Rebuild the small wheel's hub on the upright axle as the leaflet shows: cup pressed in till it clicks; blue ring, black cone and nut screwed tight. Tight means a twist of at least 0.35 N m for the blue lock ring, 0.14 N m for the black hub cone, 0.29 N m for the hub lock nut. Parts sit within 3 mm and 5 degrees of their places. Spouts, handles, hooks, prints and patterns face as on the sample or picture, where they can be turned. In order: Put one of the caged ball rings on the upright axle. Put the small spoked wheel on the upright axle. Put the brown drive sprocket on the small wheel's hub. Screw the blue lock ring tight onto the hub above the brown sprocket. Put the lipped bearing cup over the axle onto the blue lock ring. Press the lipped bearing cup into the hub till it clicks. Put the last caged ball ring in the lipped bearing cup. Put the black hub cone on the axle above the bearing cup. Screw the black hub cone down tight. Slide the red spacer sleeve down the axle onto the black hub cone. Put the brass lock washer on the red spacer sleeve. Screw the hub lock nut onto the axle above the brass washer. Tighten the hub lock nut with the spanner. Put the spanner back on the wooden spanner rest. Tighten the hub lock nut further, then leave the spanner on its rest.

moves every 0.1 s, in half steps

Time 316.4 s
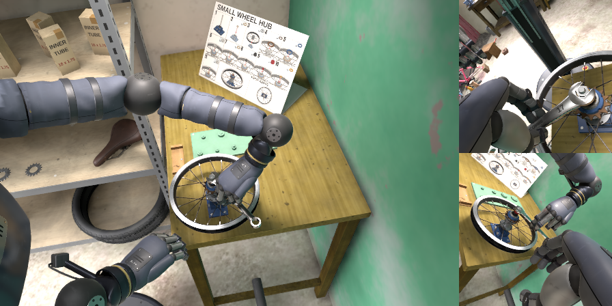C551 R456676325515597521555474579040t515520624i521575625m504574626r488575622l473577609e433671222 L491689371493600502583505556012t515467625i524439625m505440625r490457556l478458551e444630403

L508498492t500490497i500506498m500503499
L512498489
L514498489i499506498
L517498486
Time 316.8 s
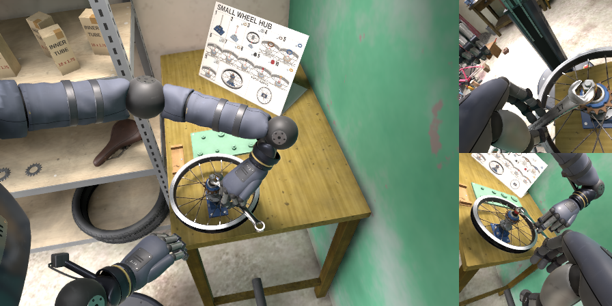C551 R456676325515597521555474579040t515520624i521575625m504574626r488575622l473577609e433671222 L494689369493600502582505556013t515467625i524439625m505440625r490457556l478458551e446630399

L517498486
L512498489
Lm500505498
hold
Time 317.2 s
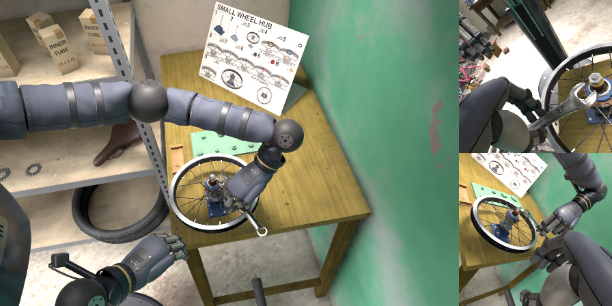C551 R456676325515597521555474579040t515520624i521575625m504574626r488575622l473577609e433671222 L496689367493600502583505556013t514467624i524439625m505439626r490457556l478458551e449629396

hold
L506500507500490500500
L513500513500478500500
L521498518500472500500
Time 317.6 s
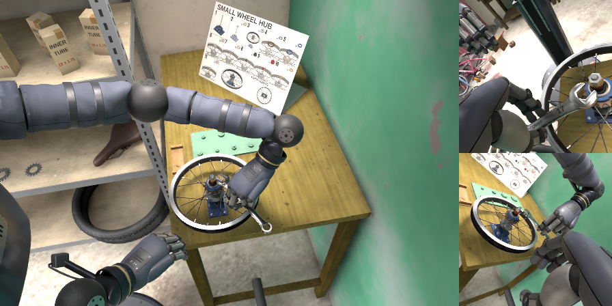C551 R456676325515597521555474579040t515520624i521575625m504574626r488575622l473577609e433671222 L498689369493600501576505565013t514467624i524439625m505439626r490457556l478458551e449629396

L523498521500468500500
L522498524500464498500
L520498526501464498500
L516498527502466500500
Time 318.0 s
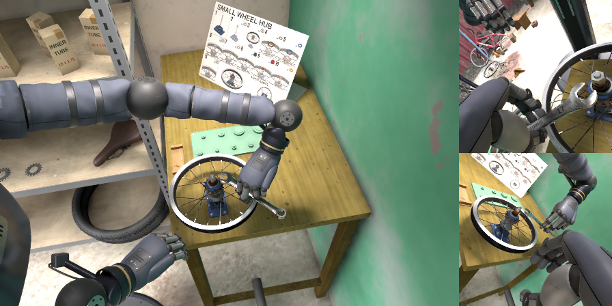C551 R456676325515597521555474579040t515520624i521575625m504574626r488575622l473577609e433671222 L503689375493600500556504582013t514467624i524439625m505439626r490457556l478458551e448629397

L515498529500466500500
L512500532500464500500
L508500533500464500500t502491498
L506498534500466500500e477496534
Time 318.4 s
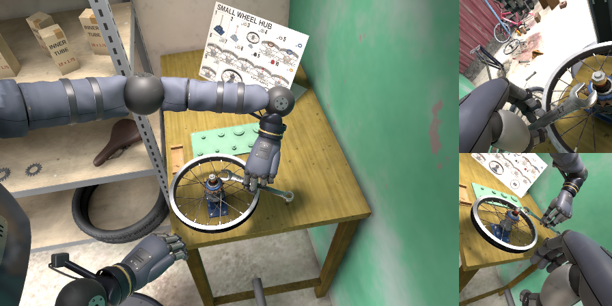C551 R456676325515597521555474579040t515520624i521575625m504574626r488575622l473577609e433671222 L506689382493600498532504595013t515467625i524439625m505439626r490457556l478458551e445629402

L503498532501466498500
L501498533501464498500
L497498531500466500500
L497498530500470500500
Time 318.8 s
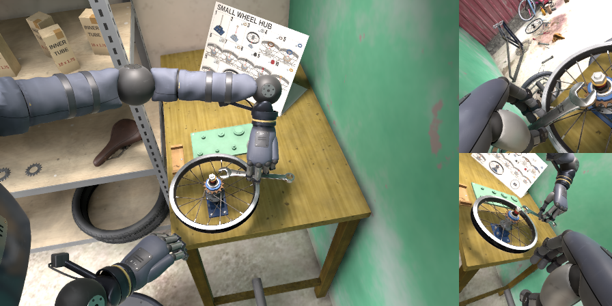C551 R456676325515597521555474579040t515520624i521575625m504574626r488575622l473577609e433671222 L506689389494600497506503600013t515467625i524439625m505440625r490457556l478458551e438630411

L496498526500472500500
L496498519500478500500
L497498513500486500500
L497498507
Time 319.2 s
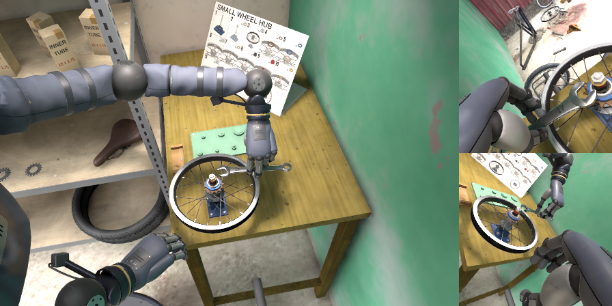C551 R456676325515597521555474579040t515520624i521575625m504574626r488575622l473577609e433671222 L505689393494600496492503600013t515467625i524439625m505440625r490457556l478458551e433630416

L500498502500498500500
hold
L500498498
hold
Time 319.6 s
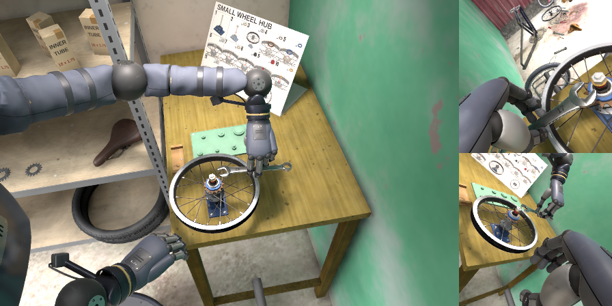C551 R456676325515597521555474579040t515520624i521575625m504574626r488575622l473577609e433671222 L505689393494600496492503600013t515467625i524439625m505440625r490457556l478458551e433631416

hold
L489500498502498500500
L478500495504496499500
L476498493
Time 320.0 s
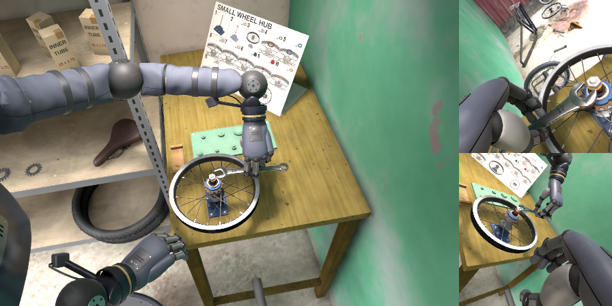C551 R456676325515597521555474579040t515520624i521575625m504574626r488575622l473577609e433671222 L502689392495600498490501599013t515467625i524440625m505440625r490457556l478458551e430631418

L479496490t501490497
L481498490
L484498491
L488498494
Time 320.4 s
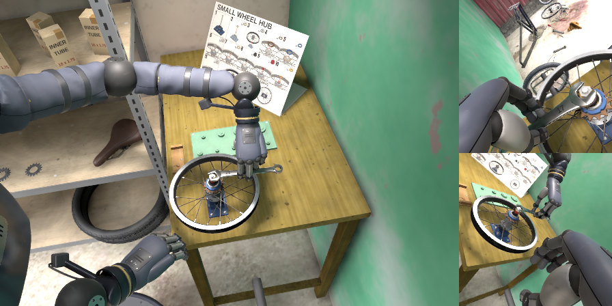C551 R456676325515597521555474579040t515520624i521575625m504574626r488575622l473577609e433671222 L498689390495600498490501599013t515467625i524439625m505440625r490457556l478458551e425632421

hold
hold
hold
L501498498500504500500t501483494i499509497m500507496
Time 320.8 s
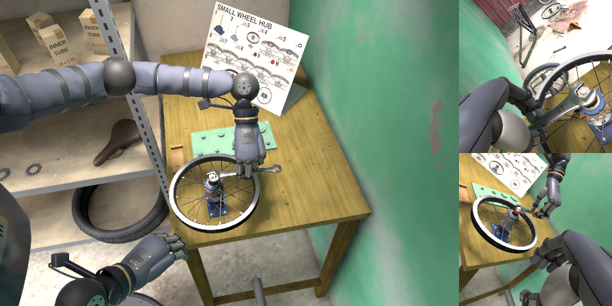C551 R456676325515597521555474579040t515520624i521575625m504574626r488575622l473577609e433671222 L498689390495600498490502599012t515467625i524439625m505440625r490457556l478458551e425632422

L503498493500510500500t502473489i498513495m500512494
L502498489500514500500t502472488i497514495
L501498487500516500500
L501498485500516500500
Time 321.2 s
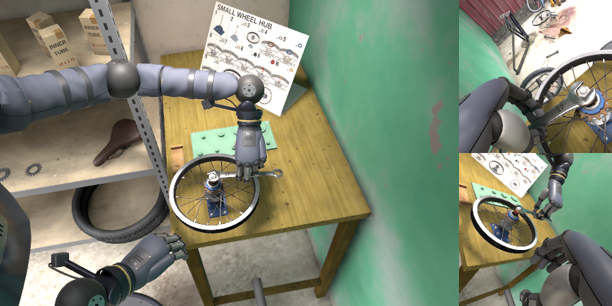C551 R456676325515597521555474579040t515520624i521575625m504574626r488575622l473577609e433671222 L498689388494600498501502600011t515466624i523440625m506440625r490457556l478458551e428632419

L501498485500516500500
L501498485500516500500
L499498488500516500500
L499498488500516500500
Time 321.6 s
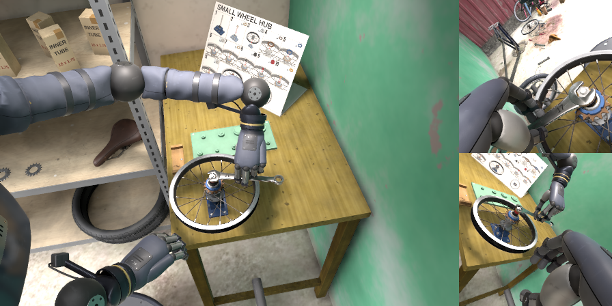C551 R456676325515597521555474579040t515520624i521575625m504574626r488575622l473577609e433671222 L498689386494600499513502599011t515466624i523440625m506440625r490457556l478458551e431632417

L499498486500516500500
L497498486500516500500
L497498486500516500500
L497500488500516500500e514492491
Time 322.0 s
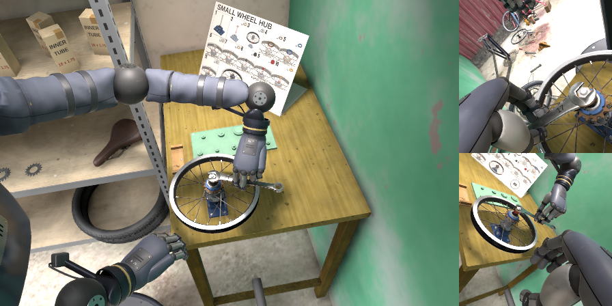C551 R456676325515597521555474579040t515520624i521575625m504574626r488575622l473577609e433671222 L498689383494600499525502597011t515466624i523440625m506440625r490457556l478458551e434632414

L497500488500516500500
L497498488500516500500
L497498486500516500500
L495498487500516500500
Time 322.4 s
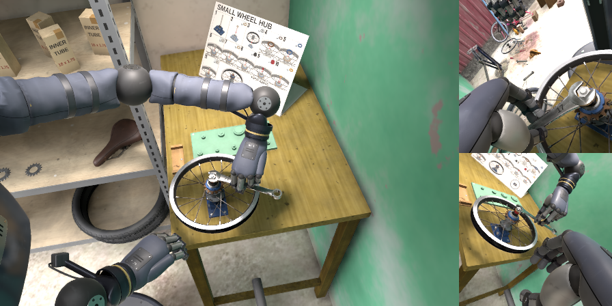C551 R456676325515597521555474579040t515520624i521575625m504574626r488575622l473577609e433671222 L498689381494600500537502593011t515466624i523440625m506440625r490457556l478458551e437631412

L495498487500516500500
L495498489500516500500
L495498489500516500500
L495498489500516500500
